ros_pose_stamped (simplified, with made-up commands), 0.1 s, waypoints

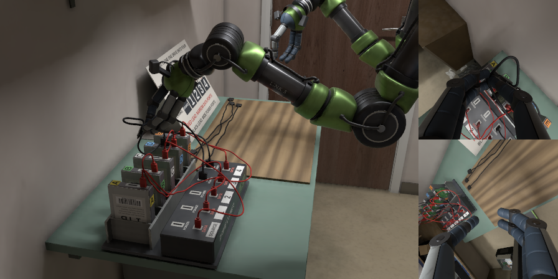R 470 -222 322, 27 27 -92, -52 -77 -38, 32, tips 0 -25 145, 12 24 146, -12 24 147. L 683 319 297, 47 38 -79, 69 -72 7, 0, tips 0 7 146, 12 -6 147, -12 -4 147. Base. Camera 315 1165 690, 24 -87 -43, -96 -26 -2
right_pose: {position: {x: 0.4705, y: -0.2216, z: 0.3219}, orientation: {x: -0.936, y: 0.295, z: -0.089, w: 0.173}}
right_gripper: {position: 0.0321}
right_thumb: {thumb_x: 0.0000, thumb_y: -0.0251, thumb_z: 0.1454}
right_index: {index_x: 0.0115, index_y: 0.0243, index_z: 0.1463}
right_middle: {middle_x: -0.0115, middle_y: 0.0239, middle_z: 0.1467}
left_pose: {position: {x: 0.6834, y: 0.3189, z: 0.2967}, orientation: {x: -0.874, y: -0.364, z: -0.308, w: 0.091}}
left_gripper: {position: 0.0000}
left_thumb: {thumb_x: 0.0000, thumb_y: 0.0074, thumb_z: 0.1464}
left_index: {index_x: 0.0115, index_y: -0.0057, index_z: 0.1475}
left_middle: {middle_x: -0.0115, middle_y: -0.0038, middle_z: 0.1470}
base: {forward: 0.0000, left: 0.0000, turn_left: 0.000}

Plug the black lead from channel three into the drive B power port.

right_pose: {position: {x: 0.4706, y: -0.2215, z: 0.3219}, orientation: {x: -0.936, y: 0.295, z: -0.088, w: 0.171}}
right_gripper: {position: 0.0320}
right_thumb: {thumb_x: 0.0000, thumb_y: -0.0252, thumb_z: 0.1454}
right_index: {index_x: 0.0115, index_y: 0.0236, index_z: 0.1464}
right_middle: {middle_x: -0.0115, middle_y: 0.0244, middle_z: 0.1464}
left_pose: {position: {x: 0.6838, y: 0.3087, z: 0.2966}, orientation: {x: -0.875, y: -0.367, z: -0.304, w: 0.090}}
left_gripper: {position: 0.0004}
left_thumb: {thumb_x: 0.0000, thumb_y: -0.0040, thumb_z: 0.1412}
left_index: {index_x: 0.0115, index_y: 0.0038, index_z: 0.1433}
left_middle: {middle_x: -0.0115, middle_y: 0.0034, middle_z: 0.1438}
base: {forward: 0.0000, left: 0.0091, turn_left: 0.000}
